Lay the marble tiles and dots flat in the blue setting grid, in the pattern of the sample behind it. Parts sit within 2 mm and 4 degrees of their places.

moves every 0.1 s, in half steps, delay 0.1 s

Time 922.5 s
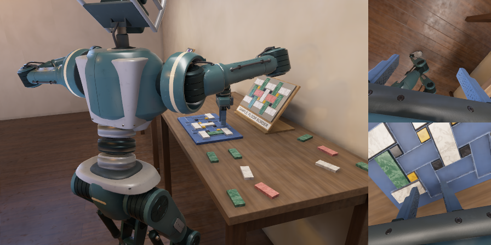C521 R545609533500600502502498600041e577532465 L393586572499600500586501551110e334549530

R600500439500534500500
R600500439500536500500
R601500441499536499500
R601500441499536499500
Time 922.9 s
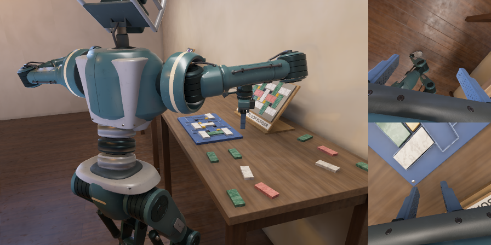C521 R566609521500600502528498596041e581535447 L393586571499600500586501551110e334549530

R600500439500534500500e503506434
R600500439500534500500e500504442
R600500439500536500500
R600502439500536500500
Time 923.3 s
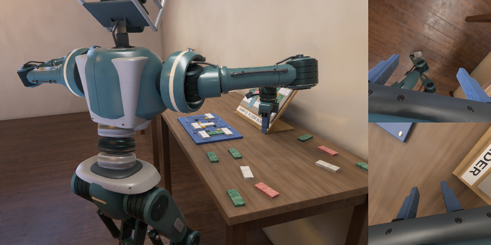C521 R587609508500600502551498586041e581536433 L393586571499600500586501551110e334549530

R600500439500536500500
R600500439499536499500
R600500442499534499500
R600504442500534500500
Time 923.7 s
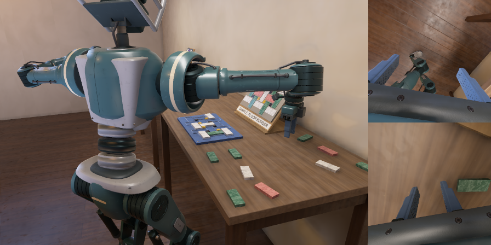C521 R609609496500600502572498570041e580538426 L393586571499600500586501551110e334549530

R597506442500536500500
R590512446500536500500
R576516455500532500500e501502518
R553516468500526500500e503502517
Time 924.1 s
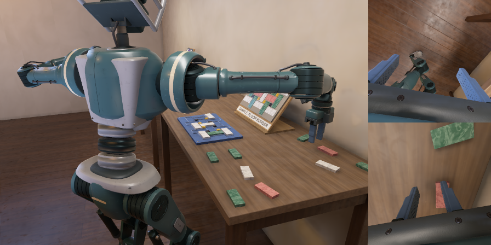C521 R628611484500600502587499549041e580540428 L393586571499600500586501551110e334549530

R533510482500520497500e501498513
R514508492e501498507
Re501502501
R500500500500500500500
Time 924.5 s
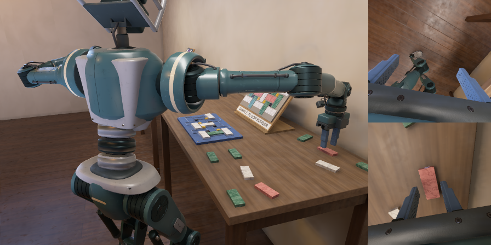C521 R635613480501600502592498538041e581540430 L393586572499600500586501551110e334549530

hold
R500502500
R500510500
R500518500
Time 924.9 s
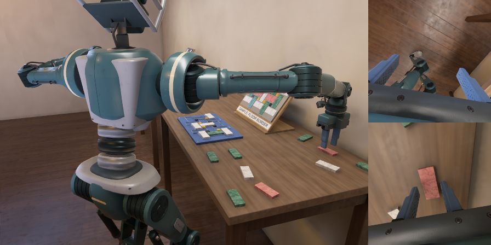C521 R635613480501600502592498538041e581540430 L393586572499600500586501551110e334549530

R500520500
R500518500
R500512500
R501508501
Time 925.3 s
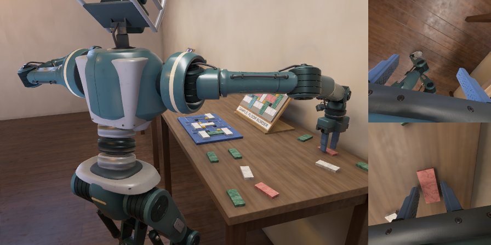C521 R635617480501600502592499538041e581541431 L393586572499600500586501551110e334549530

hold
hold
hold
R499500499500502500460
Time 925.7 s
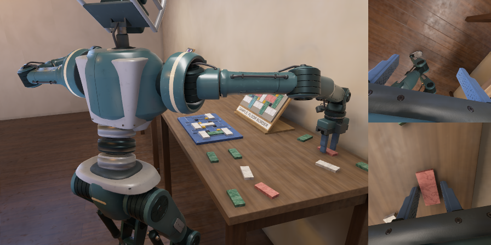C521 R635618480501600502592498538041e581541431 L393586572499600500586501551110e334549530

hold
hold
hold
hold
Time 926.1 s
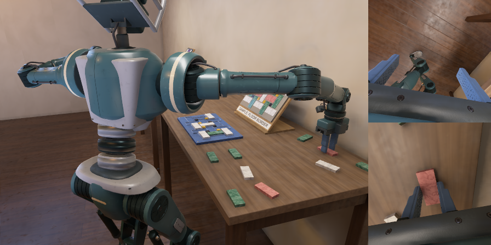C521 R635618480501600502593499538029e581541431 L393586572499600500586501551110e334549530

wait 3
R500490500
R497476503
R479464512
R456462523
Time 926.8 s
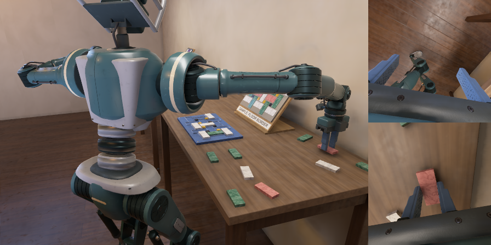C521 R633614481501600502593499538029e581540429 L394586572499600500586501551110e334549530

R430470534500502500500
R413480542500504500500
R406490547
R404494548499502501500
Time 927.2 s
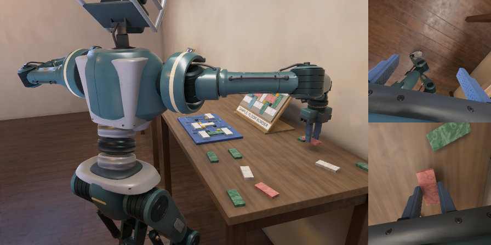C521 R616609490501600502593498536029e580539424 L393586571499600500586501551110e334549530

R402498548499502501500e500492506
R402500548500504500500e503490514
R403500549e504490524
R404500548e505490534
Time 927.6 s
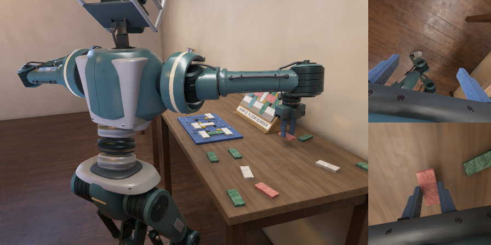C521 R595609499501600501594499534029e580537427 L393586572499600500586501551110e334549530

R403500549501502501500
R403500549501504501500
R404500548
R404500548500502500500
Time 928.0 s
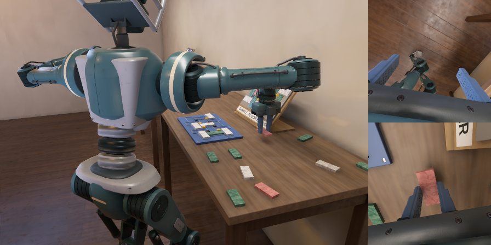C521 R575609510500600502595499532029e581536436 L393586572499600500586501551110e334549530

R404500548500502500500e499484565
R403498549501504501500e495482572
R403498549
R402500548
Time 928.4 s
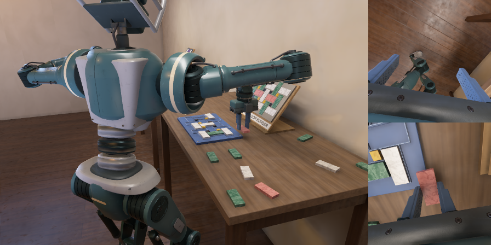C521 R555609520500600501595499530029e580533452 L393586572499600500586501551110e334549530

R402502548499502501500
R402502548500504500500
R412504544e472494580
R423506538501502501500e471496570
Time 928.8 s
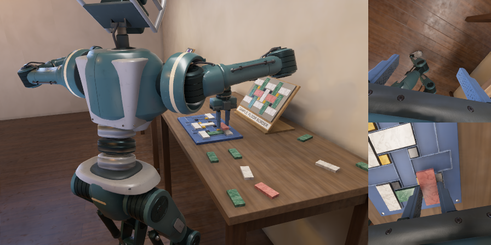C521 R534610529500600501596499529029e575532470 L393586572499600500586501551110e334549530

R447508526
R469508514
R487504507
hold
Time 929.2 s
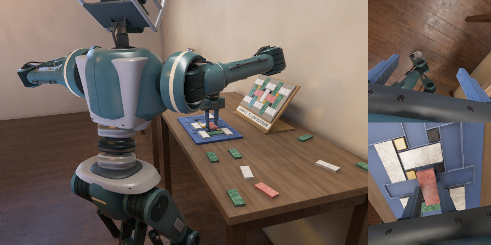C521 R527611533500600501596500528029e572532478 L393586572499600500586501551110e334549530

hold
R500498500500502500500
hold
R500500500500500500500
hold
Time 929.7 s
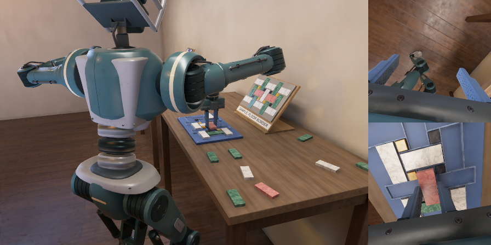C521 R527611533500600501596500527029e572532478 L393586572499600500586501551110e334549530

R501508499
R501514499
R501518499
R500516500
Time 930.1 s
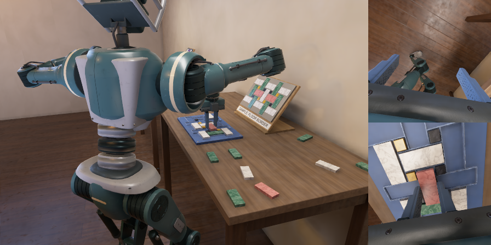C521 R527613533499600501596500527029e572534478 L393586572499600500586501551110e334549530

R500510500
R500504500
R500502500
R500502500500500500510
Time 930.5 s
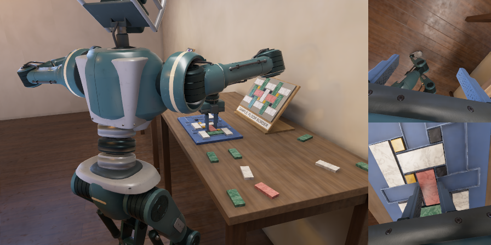C521 R527615533500600501596500528029e572534478 L393586572499600500586501551110e334549530

R500502500500500500508
R500500500
hold
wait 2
R500490500
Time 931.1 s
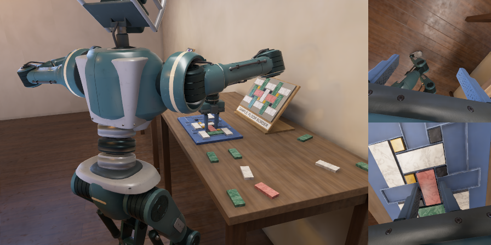C521 R527615533500600501596500528037e572535478 L393586572499600500586501551110e334549530

R503478497500502500540
R519476485500510500540
R540480467500518500539
R563486447500524500500
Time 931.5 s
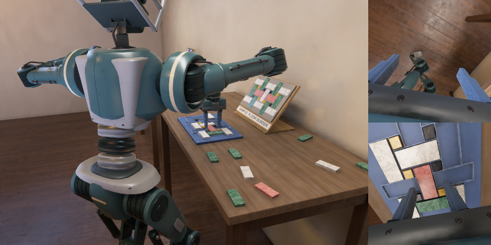C521 R531611530500600501598500521060e574533473 L393586572499600500586501551110e334549530

R577488433500528500500e533490404
R585494426500530500500
R586496425500530500500
R585500426499528499500
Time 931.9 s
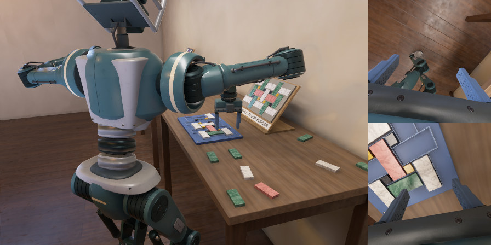C521 R547609515499600502600501500081e580532450 L393586571499600500586501551110e334549530

R586500428499530499500
R585500426499530499500
R585500426499530499500
R585500426499528499500
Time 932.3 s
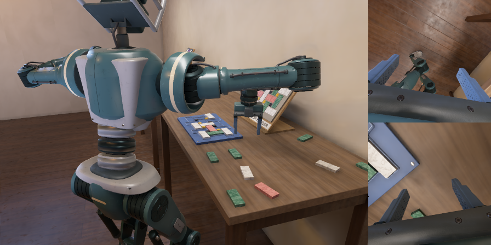C521 R565609500500600502598501479081e580537428 L393586572499600500586501551110e334549530

R586500428500528500500
R585500426500530500500
R585500426500530500500
R583502425499530499500
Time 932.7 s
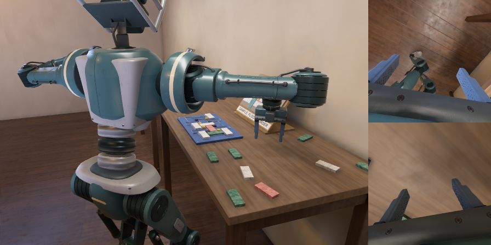C521 R583609485500600502591501458081e575542410 L393586572499600500586501551110e334549530

R583502428499528499500
R583500428499528499500
R583500428500530500500e478518466
R583502428500530500500e481516471
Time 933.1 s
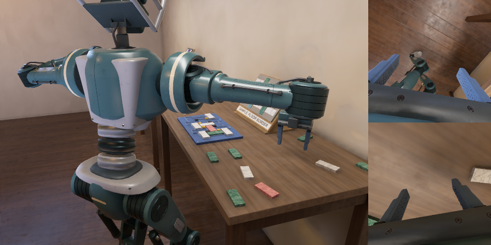C521 R601609469500600502580501440081e570545400 L393586572499600500586501551110e334549530

R582506429500530500500e486512480
R575510436500528500500e492504489
R565516443499528499500e497504497
R547516460499522499500
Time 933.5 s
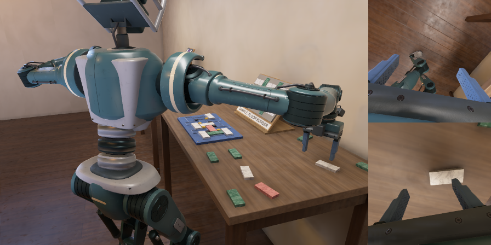C521 R617612456500600503566502425081e568547398 L393586572499600500586501551110e334549530

R527514476499516499500
R513508490
hold
R500500500500500500500
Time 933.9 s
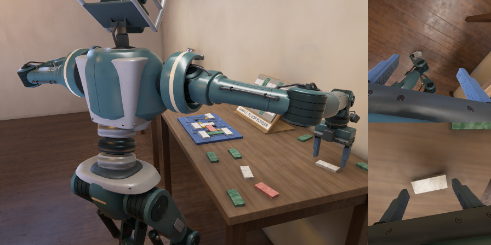C521 R621613452500600502560502420081e568547398 L393586572499600500586501551110e334549530

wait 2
R500510500
R499518501
R499520501
R499516501
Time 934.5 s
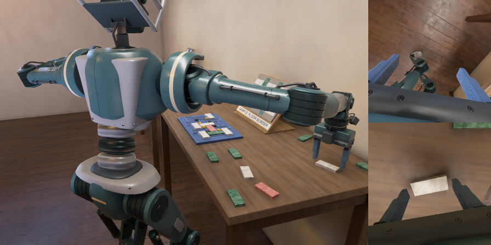C521 R621616453500600502560501420081e569547399 L393586572499600500586501551110e334549530

R500512500
R500508500
R500504500
hold
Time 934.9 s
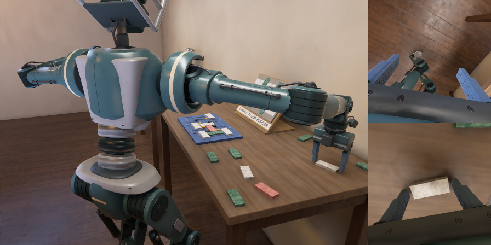C521 R621618453500600502560502420081e569546399 L393586572499600500586501551110e334549530

R500500500500500500460
R500502500500500500460
R500502500500500500460
R500502500500500500490
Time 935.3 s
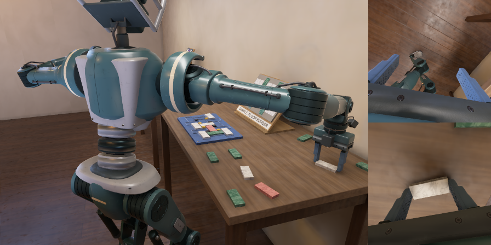C521 R621618453501600502560501420069e569546399 L393586572499600500586501551110e334549530

R500502500500500500490
R500502500500500500490
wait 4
R500490500
R497478503
R484466518500504500500
R470462538500506500500
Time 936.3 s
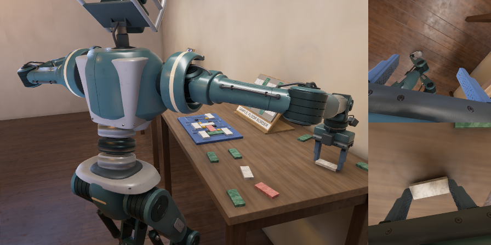C521 R620615453500600502560502420069e568546398 L394586571499600500586501551110e334549530

R451468559500506500500
R438480574500508500500
R431490581500508500500
R431496581500508500500
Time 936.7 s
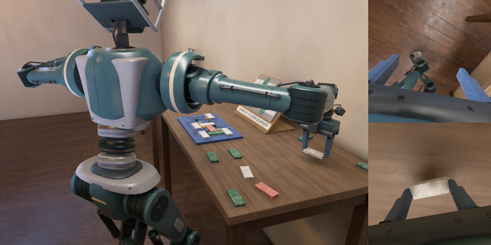C521 R609610466501600502555501417069e571545402 L393586571499600500586501551110e334549530

R431498581500508500500
R432498582501508501500
R431498584501508501500
R431500581500508500500
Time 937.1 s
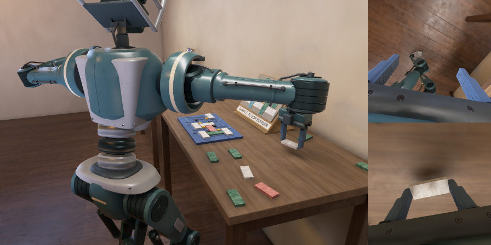C521 R594609483500600502550502414069e576541412 L393586572499600500586501551110e334549530

R431500581501508499500e521474571
R431500581501508501500e519468577
R431498581501508501500e516472585
R432498580500508500500
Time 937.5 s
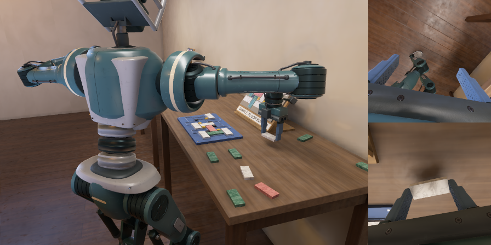C521 R580609500500600502545502411069e580536428 L393586571499600500586501551110e334549530

R431500581500508500500
R431500581501508501500
R431500581501508501500
R429500582500508500500
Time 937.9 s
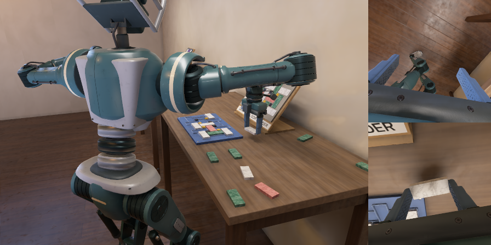C521 R565609517500600501540501408069e581533448 L394586572499600500586501551110e334549530

R431500581500508500500e480488600
R429498579501508501500e474488594
R429500579503508500500
R431502578500508500500
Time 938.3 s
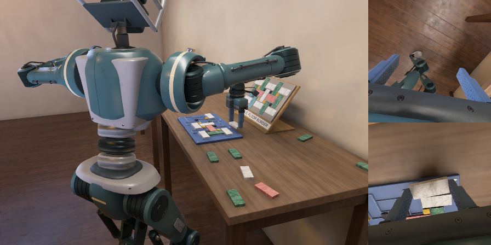C521 R550609534500600501534501406069e575531469 L393586572499600500586501551110e334549530

R435504574500506500500
R445506564500506500500
R461506543501506501500
R478506524
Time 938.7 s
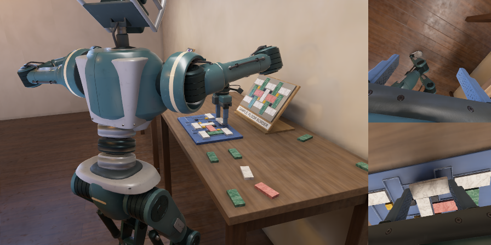C521 R538610548500600501529501404069e568533484 L393586572499600500586501551110e334549530

R491504511
R499500504501502499500
hold
R501498499500500500500
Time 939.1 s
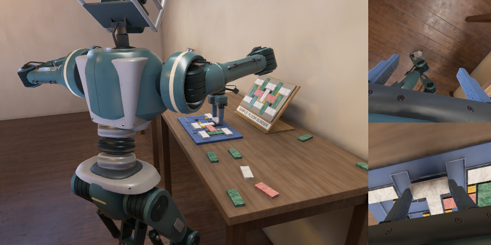C521 R536611551500600501527501404069e567533485 L393586572499600500586501551110e334549530

R500500500
R500500500
R500502500
R501508499500500497500
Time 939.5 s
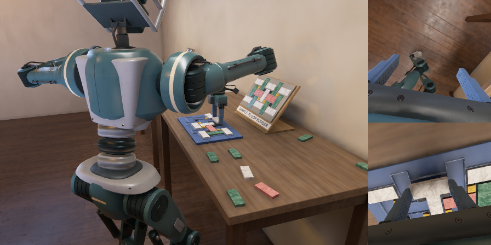C521 R536611551499600501528501404069e567533485 L393586572499600500586501551110e334549530

R501514499
R499516499
R499514499
R500510500501500499500
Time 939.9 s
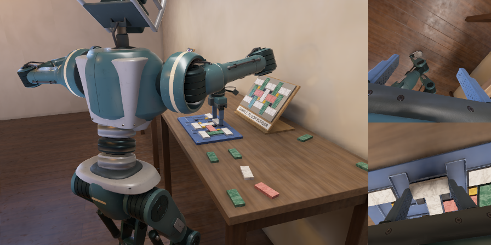C521 R536613550501600501528501404069e567534486 L393586572499600500586501551110e334549530

R500508500
hold
R500502500500500500510
R500500500500500500508
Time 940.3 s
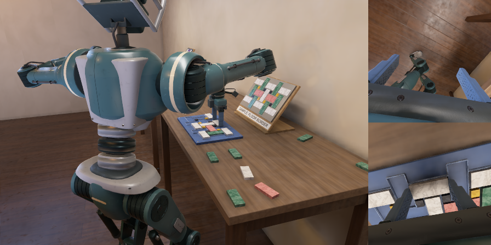C521 R536615550501600502528501404069e567535486 L393586572499600500586501551110e334549530

hold
hold
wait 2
R500490500
R503480497500500500464
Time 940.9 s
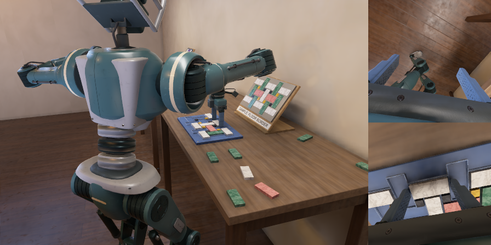C521 R536615550501600502528501404077e567535486 L393586572499600500586501551110e334549530

R517476483500498500500
R537480464500494500500
R559484443500492500500e536482434
R570488429500490500500
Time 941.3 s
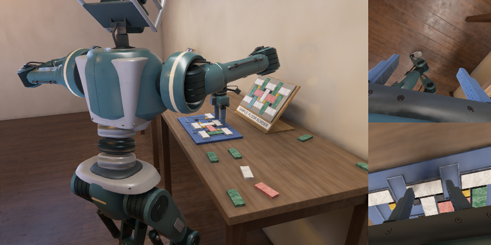C521 R541610545501600502530501405051e572532477 L393586572499600500586501551110e334549530

R576492423499490501500
R580498422499490501500
R582500424500490500500
R583500425500490500500
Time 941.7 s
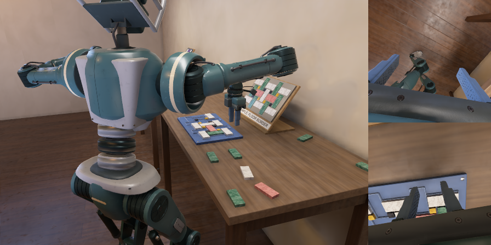C521 R557609529500600502537502407041e579532457 L393586572499600500586501551110e334549530

R585500429499490499500
R589500436499490499500e507504424
R594500442499490501500
R597500448499492501500
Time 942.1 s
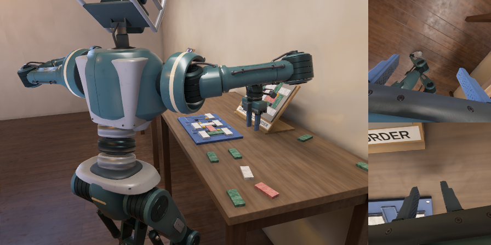C521 R575609515501600502544502410041e581534440 L393586572499600500586501551110e334549530

R601500455500490500500
R604500466499490499500
R608504479499490499500
R606508489500490500500
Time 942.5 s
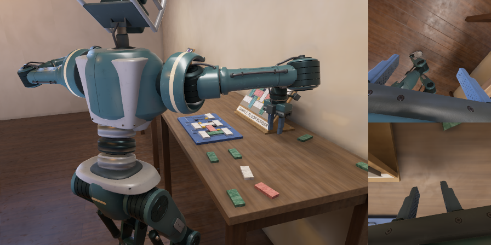C521 R597609507500600502550502413041e581536434 L393586571499600500586501551110e334549530

R600512497500490500500
R586514506500490500500e501500547
R559516507500492500500e501504541
R537514506500494500500
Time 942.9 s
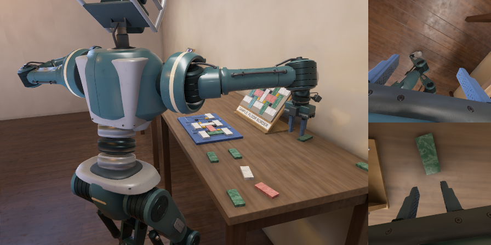C521 R617611506500600502556502417041e581537442 L394586572499600500586501551110e334549530

R514510503
hold
hold
hold
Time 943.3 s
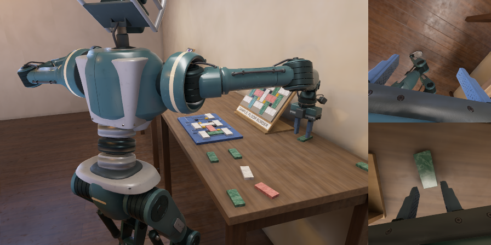C521 R620613507500600502557502418041e581538444 L393586572499600500586501551110e334549530

R503510500
R503518500499498499500
R500522500
R500518500
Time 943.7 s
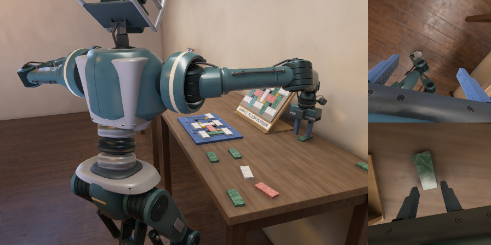C521 R620615507500600502558501419041e581539445 L393586572499600500586501551110e334549530

R500512500
R500506500
R500504500
hold
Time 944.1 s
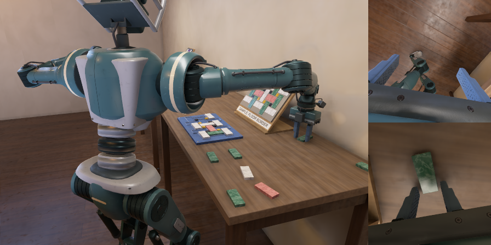C521 R620617507501600502558501419041e581540446 L393586572499600500586501551110e334549530

hold
R500500500500500500460
hold
hold
